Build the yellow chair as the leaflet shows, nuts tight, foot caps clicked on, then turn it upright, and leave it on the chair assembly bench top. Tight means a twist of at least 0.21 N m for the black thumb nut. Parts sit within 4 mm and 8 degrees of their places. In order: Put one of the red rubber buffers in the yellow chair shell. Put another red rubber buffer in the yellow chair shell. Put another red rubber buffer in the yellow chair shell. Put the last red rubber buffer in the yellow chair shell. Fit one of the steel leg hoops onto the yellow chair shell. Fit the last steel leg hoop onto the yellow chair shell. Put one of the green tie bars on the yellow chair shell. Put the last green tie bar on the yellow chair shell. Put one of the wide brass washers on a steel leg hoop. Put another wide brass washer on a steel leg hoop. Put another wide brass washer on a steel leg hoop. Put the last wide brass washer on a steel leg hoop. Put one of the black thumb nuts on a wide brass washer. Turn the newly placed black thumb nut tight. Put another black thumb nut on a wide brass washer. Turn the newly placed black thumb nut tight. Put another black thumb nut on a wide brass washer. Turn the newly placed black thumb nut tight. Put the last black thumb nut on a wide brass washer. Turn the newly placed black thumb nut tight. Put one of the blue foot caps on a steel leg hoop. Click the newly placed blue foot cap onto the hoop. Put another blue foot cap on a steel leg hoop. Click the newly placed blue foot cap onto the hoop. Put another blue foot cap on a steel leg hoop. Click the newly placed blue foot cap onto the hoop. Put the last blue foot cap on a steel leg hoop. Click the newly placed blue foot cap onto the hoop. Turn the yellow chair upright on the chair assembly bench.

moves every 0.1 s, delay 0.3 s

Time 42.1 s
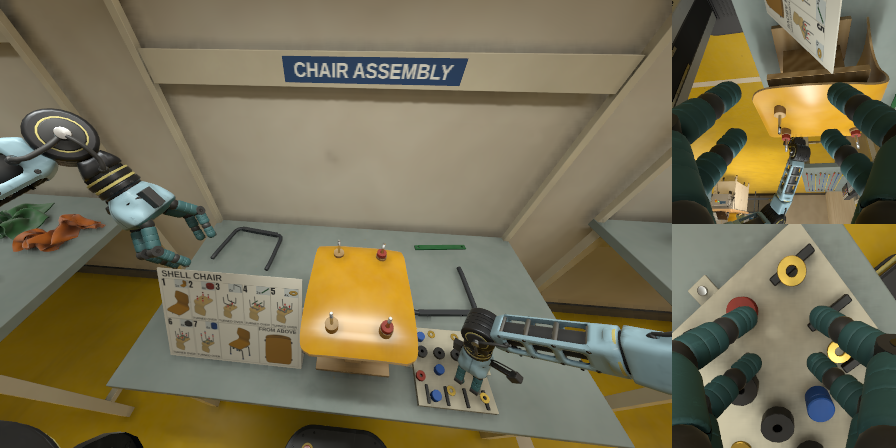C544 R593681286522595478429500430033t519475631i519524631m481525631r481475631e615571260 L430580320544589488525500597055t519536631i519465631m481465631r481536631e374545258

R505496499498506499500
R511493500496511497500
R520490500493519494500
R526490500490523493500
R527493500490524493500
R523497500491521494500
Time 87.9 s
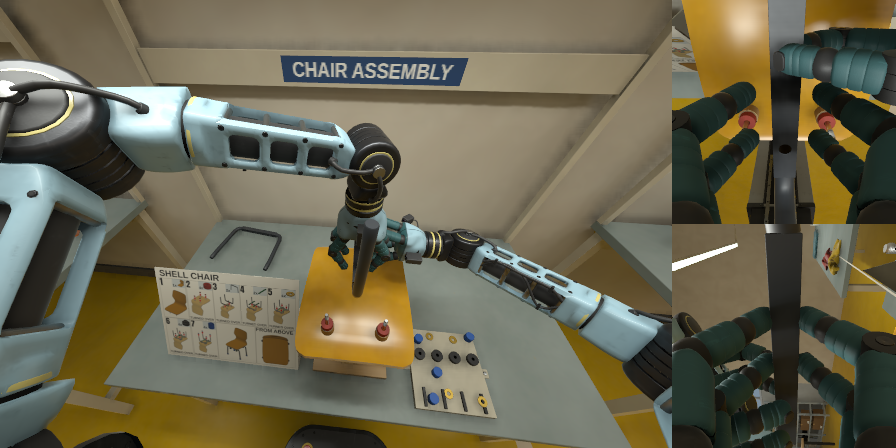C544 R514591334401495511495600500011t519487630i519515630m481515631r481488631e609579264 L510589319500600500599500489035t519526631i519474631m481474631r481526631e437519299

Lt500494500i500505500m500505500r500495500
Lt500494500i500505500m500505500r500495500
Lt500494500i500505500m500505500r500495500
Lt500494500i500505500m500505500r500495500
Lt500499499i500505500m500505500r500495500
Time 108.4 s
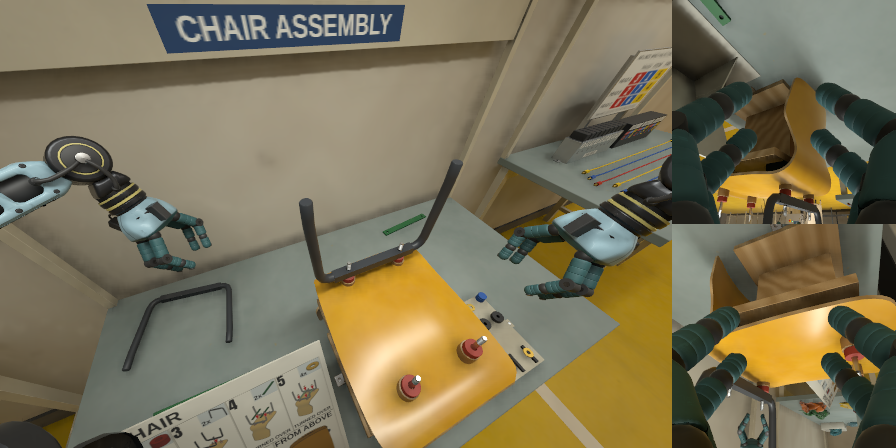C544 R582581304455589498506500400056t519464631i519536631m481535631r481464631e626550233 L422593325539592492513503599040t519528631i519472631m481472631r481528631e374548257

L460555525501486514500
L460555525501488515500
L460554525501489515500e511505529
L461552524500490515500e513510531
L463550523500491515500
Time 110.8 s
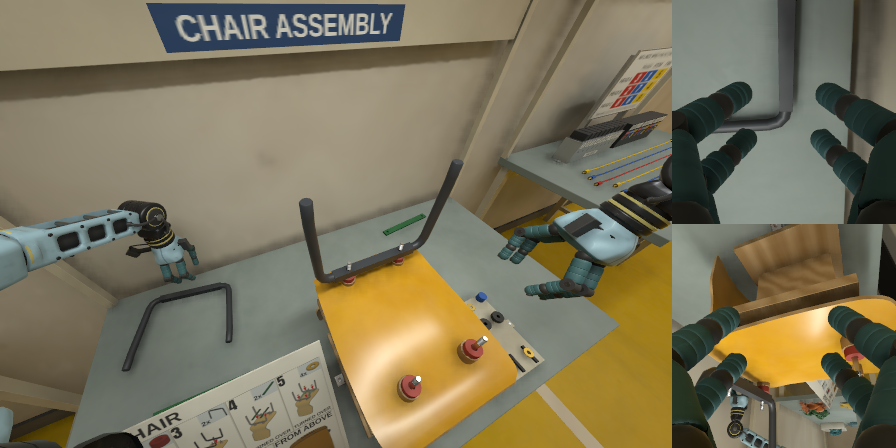C544 R582581304455589498506500400056t519464631i519536631m481535631r481464631e626550233 L388640347500600500475500597040t519528631i519472631m481472631r481528631e383552278

L495547500t500501501i500497501m500497501r500503501
L495548500501499500500
L497542499
L498534499t500501500
L499526499
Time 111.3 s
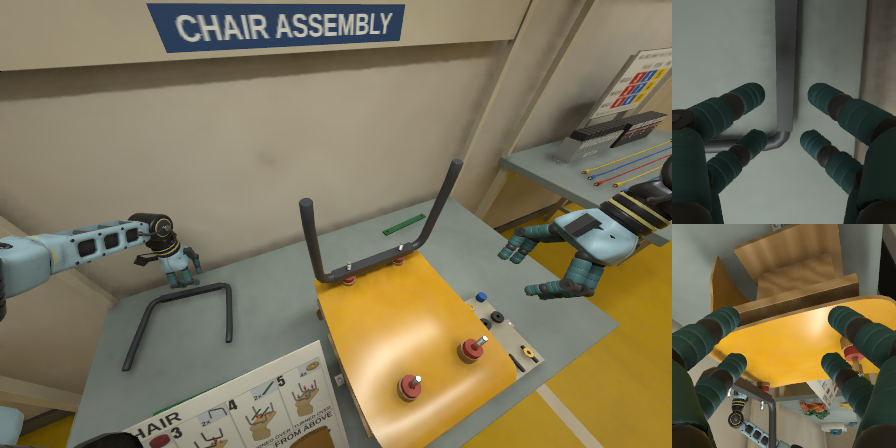C544 R582581304455589498506500400056t519464631i519536631m481535631r481464631e626550233 L387651347500600499474501597026t519523630i519480630m481480630r481520630e386557282

L500521499
L499514499
hold
hold
Lt500496500i500504500m500504500r500496500
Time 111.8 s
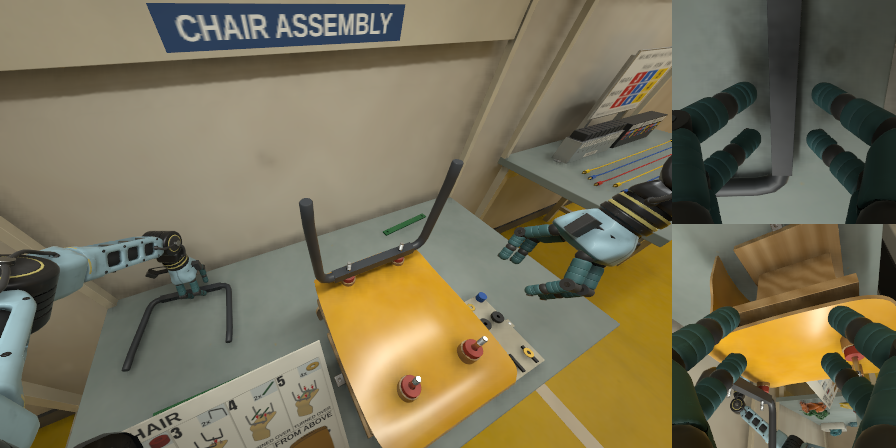C544 R582581304455589498506500400056t519464631i519536631m481535631r481464631e626550233 L386665347501600500473500596034t519525631i519475631m481475631r481525631e391565285

hold
Lt500496500i500505500m500504500r500496500
Lt500496500i500504500m500504500r500496500
Lt500496500i500504500m500504500r500496500
Lt500496500i500504500m500504500r500496500
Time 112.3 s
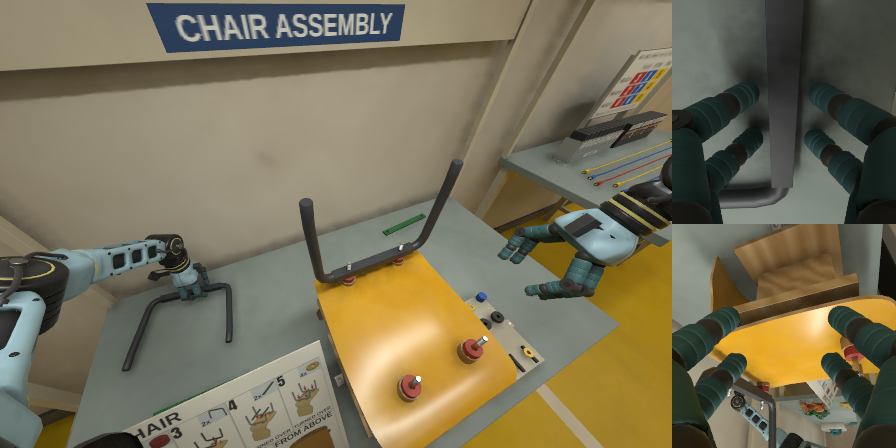C544 R582581304455589498506500400056t519464631i519536631m481535631r481464631e626550233 L386667347500600500473500596029t519522631i519477631m481478631r481522631e392567286

Lt500496500i500504500m500504500r500496500
Lt500496500i500504500m500504500r500496500
Lt500496500i500504500m500499500r500496500
Lt500501500i500499500m500499500r500496500
Lt500490496i500515494m500516494r500486494
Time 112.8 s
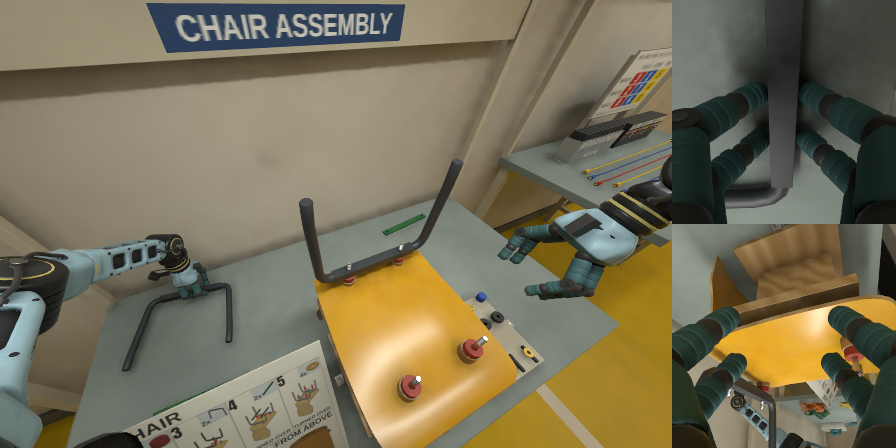C544 R582581304455589498506500400056t519464631i519536631m481535631r481464631e626550233 L386667347500600500473500596017t519517631i519483631m481483631r481517631e392567286

Lt500480490i500531483m500532484r500472484
Lt500473484i500541472m500540473r500462473
Lt500474485i500539473
hold
Lm500538474
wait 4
L500498499
hold
hold
L500494499
L500491499
L500485499
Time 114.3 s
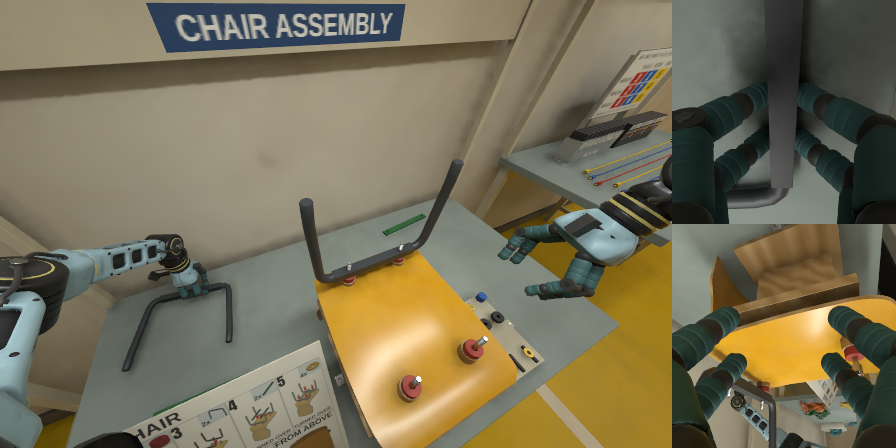C544 R582581304455589498506500400056t519464631i519536631m481535631r481464631e626550233 L386667347500600500474500596011t519513630i519486630m481485630r481513630e392567286

L501480499
L501475499
L500470498
L500468499t500476487i500540472m500539473r500464475
L500467499
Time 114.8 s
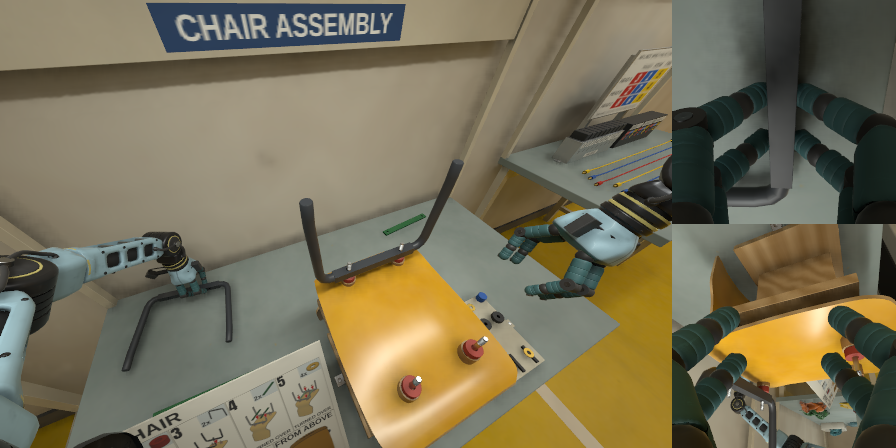C544 R582581304455589498506500400056t519464631i519536631m481535631r481464631e626550233 L386665347500600500473500596011t519513630i519485631m481485631r481513630e390564285

L500468499
L501468499e494485494
L500469499e495486495
L501472499
L501480498
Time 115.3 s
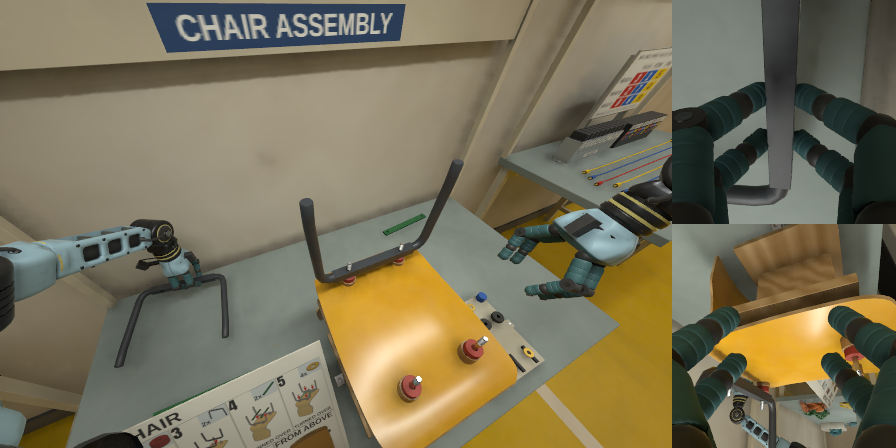C544 R582581304455589498506500400056t519464631i519536631m481535631r481464631e626550233 L386652347500600501474499596011t519512629i519485631m481485631r481512629e386558281

hold
hold
L500497499t500477488i500541471m500540472r500465476
hold
hold
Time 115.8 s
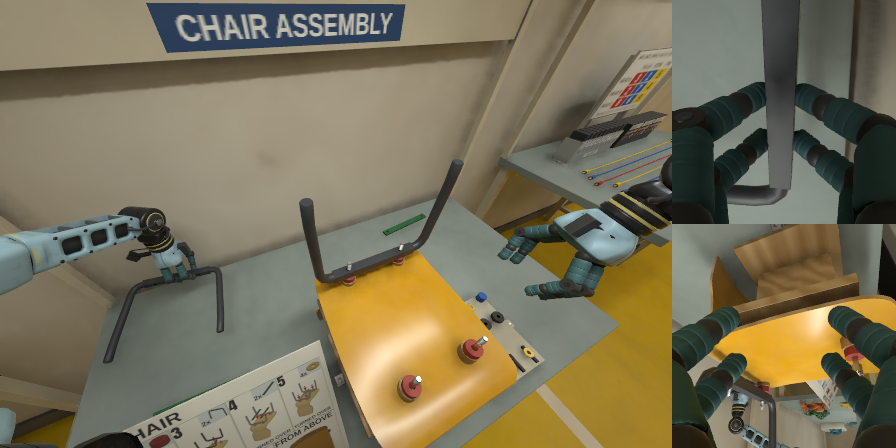C544 R582581304455589498506500400056t519464631i519536631m481535631r481464631e626550233 L386643347500600501473499596011t519512629i519485631m481485631r481512629e384554278

L506490495498500499500
L512480491497500498500
L521466484496499496500
L529455479496500496500
L535447474496500496500
L539442472
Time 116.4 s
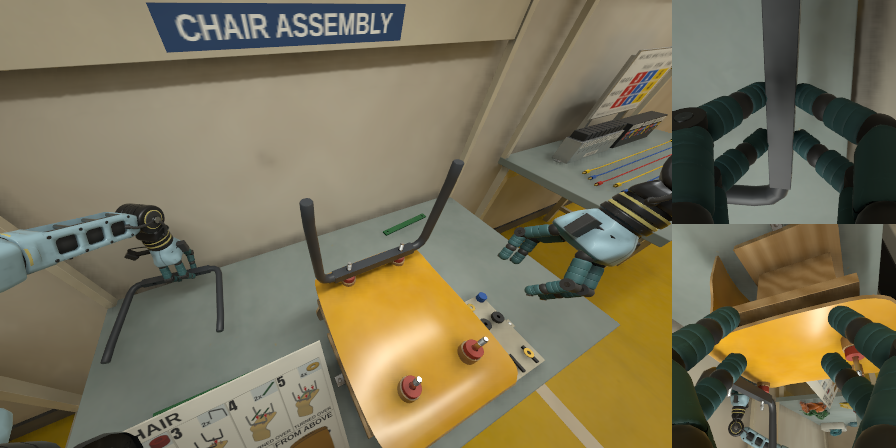C544 R582581304455589498506500400056t519464631i519536631m481535631r481464631e626550233 L387641346501600500473500596011t519512629i519485631m481485631r481512629e383553277

L540441472499500501500
L539443473500500503500
L533451476501500504500
L526462481501500504500
L516476487t500478488i500541469m500540471
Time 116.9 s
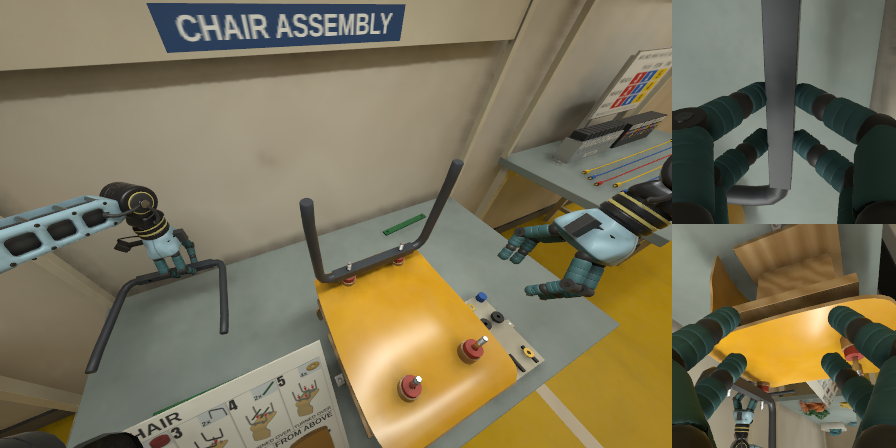C544 R582581304455589498506500400056t519464631i519536631m481535631r481464631e626550233 L401620336504600498473503596011t519512629i519485631m481485631r481512629e377549267

L508487493
hold
hold
hold
hold
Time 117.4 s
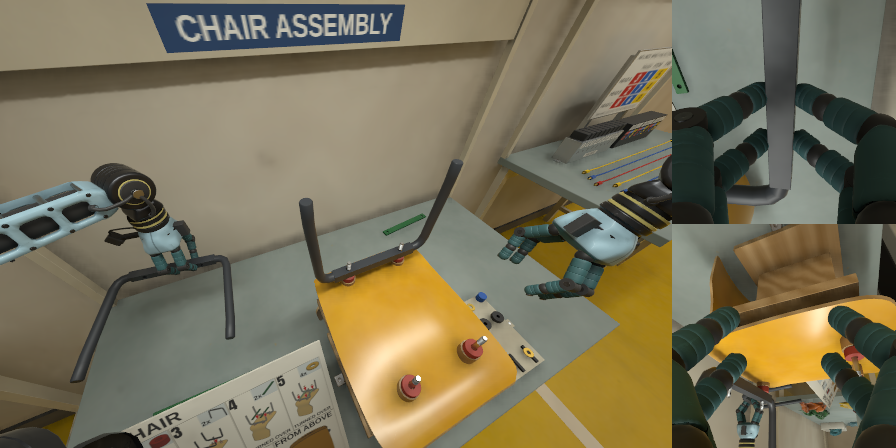C544 R582581304455589498506500400056t519464631i519536631m481535631r481464631e626550233 L409608331500600500473500596011t519512629i519485631m481485631r481512629e375548262

hold
hold
L501499498
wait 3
R500499498
R500496498e500495501 L500495499e501493501
R500489498e500488501 L500488499e501486501
R500479499e500480501 L500478499t500478489r500466477e501478501
R500470499e500475502 L501469499e501473501
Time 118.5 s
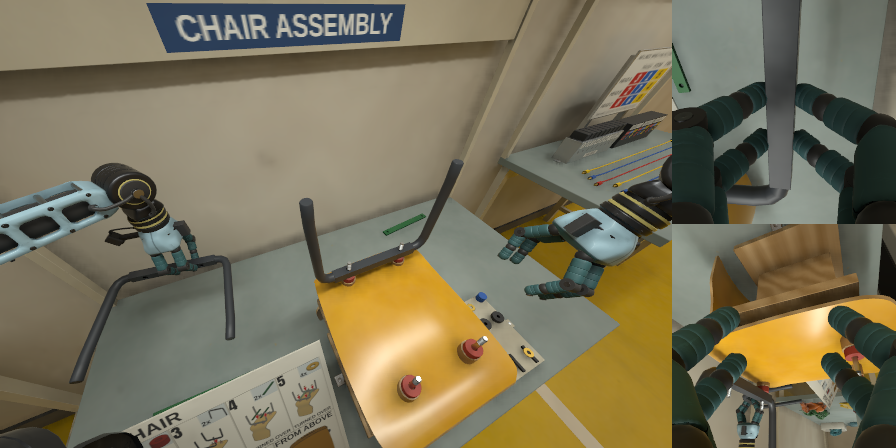C544 R582581304455589498506500400056t519464631i519536631m481535631r481464631e626550233 L410608330500600500473500596011t519512629i519485631m481485631r481512629e375548262

R500468499e500474503 L501467499e501472501
R501471499e500475502 L501470499e501474501
R501475499e500477502 L500474499e500476501
R500477498e500478501 L500476499e500477501
R500477498e500478501 L500476499e500477501
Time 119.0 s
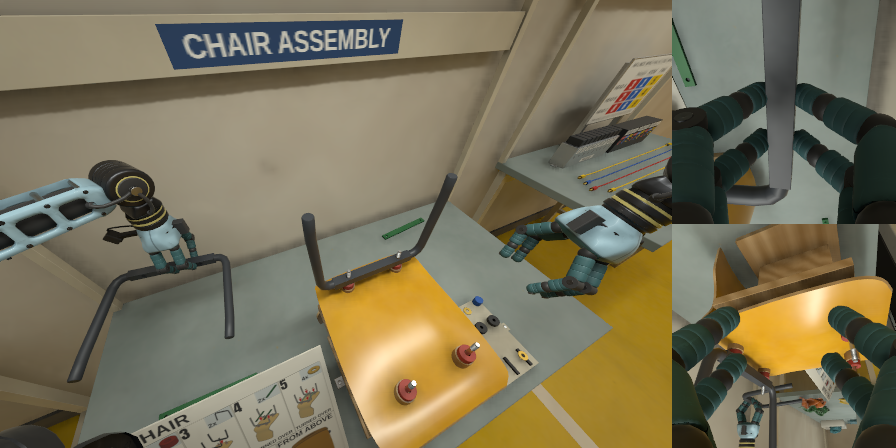C544 R582579304455589498506501400056t519464631i519536631m481535631r481464631e626551233 L410607331500600500473500596011t519512629i519485631m481485631r481512629e376548262

R500478498e500478501 L500476499e500476501
R500477499e500477501 L500476499e500476501
R500477499e500476501 L500475498e500475501
R500475499e500475501 L501474498e500474501
R501476498e500474500 L501475498e500473501
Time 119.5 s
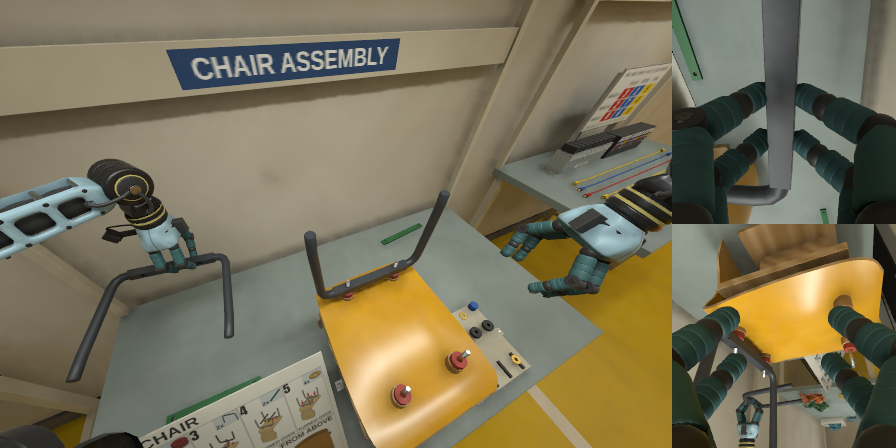C544 R582579304455589498506500400056t519464631i519536631m481535631r481464631e626550233 L410606331500600500473500596011t519512629i519485631m481485631r481512629e376548262

R501481498e500476499 L501480499t500479490i500541468m500541470e501474502
Le501481503
hold
L500497499
R500499499
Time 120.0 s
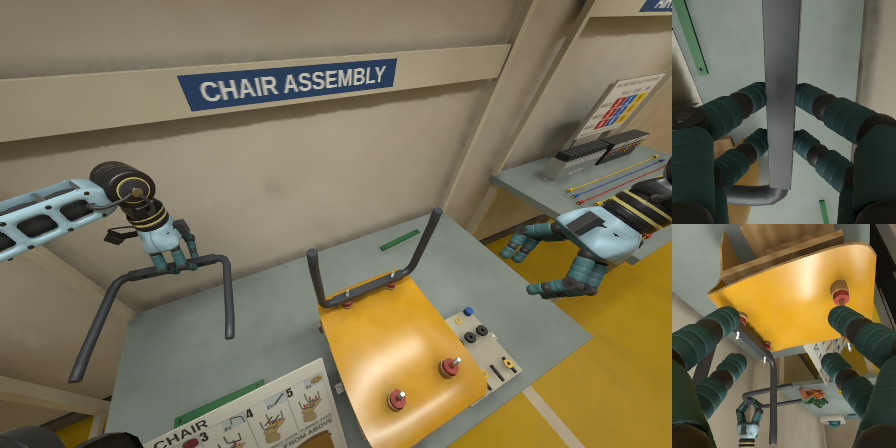C544 R582581304455589498506500400056t519464631i519536631m481535631r481464631e626551233 L410608331500600500473500596011t519512629i519485631m481485631r481512629e376549262

hold
hold
B499499501
B497493508
B492483519
B487471531
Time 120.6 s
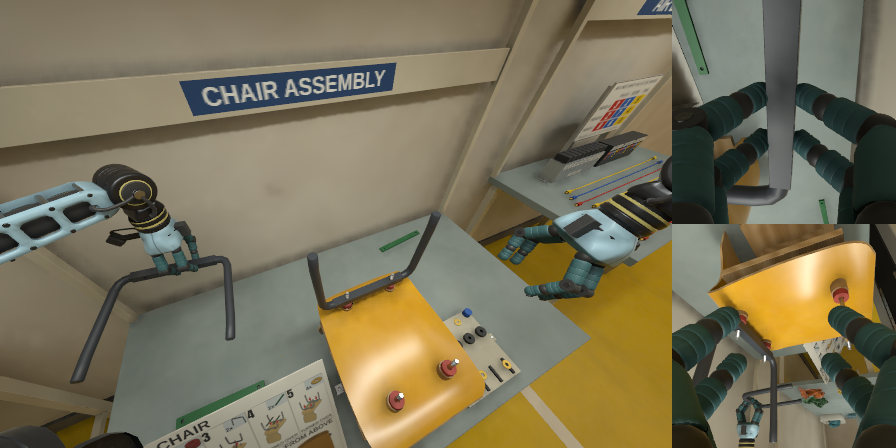C544 R582582304455589498506500400056t519464631i519536631m481535631r481464631e626550233 L410609331500600500473500596011t519512629i519485631m481485631r481512629e376548262

L504495496500500501500 B482460542
B479451552
B476444560
B475440565
B474437568
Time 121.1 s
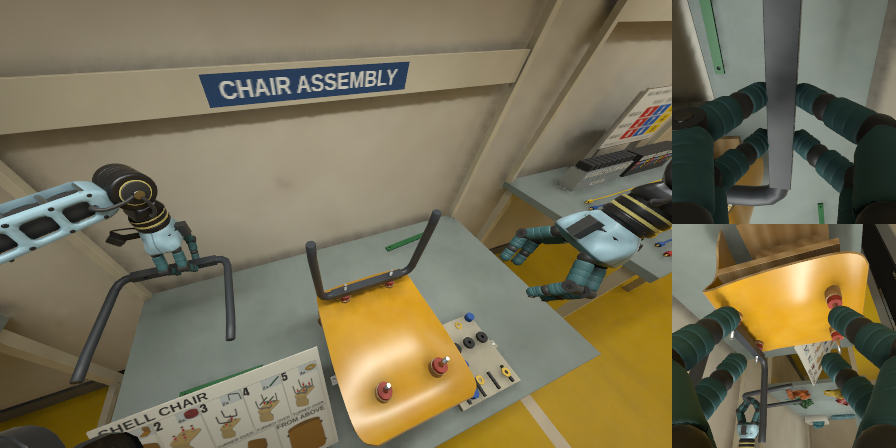C544 R583581303455589498506500400056t519464631i519536631m481535631r481464631e625550230 L410609330500600500473500596011t519512629i519485631m481485631r481512629e375548265

B474436569
B474438567
Li500541467m500541469r500466478 B475442562
B478448555
B481456547
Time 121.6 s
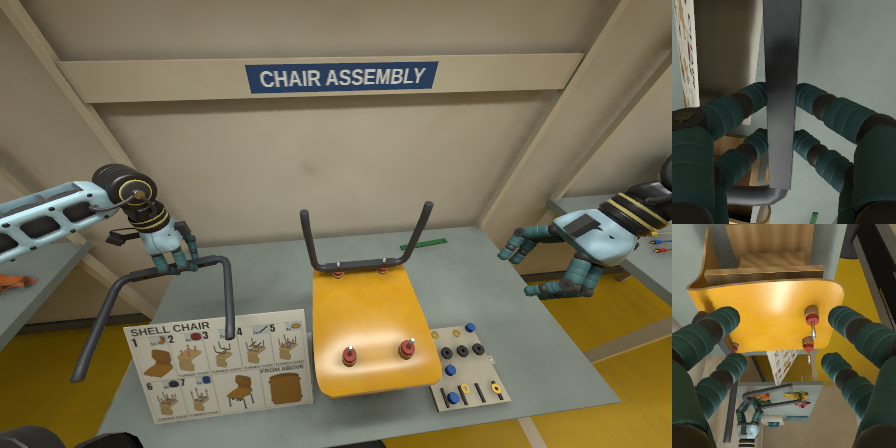C544 R582581304455589498506500400056t519464631i519536631m481535631r481464631e624550232 L410609331500600500473500596011t519512629i519485631m481485631r481512629e374548267

B485466537
B489477526
B495489513
hold
hold
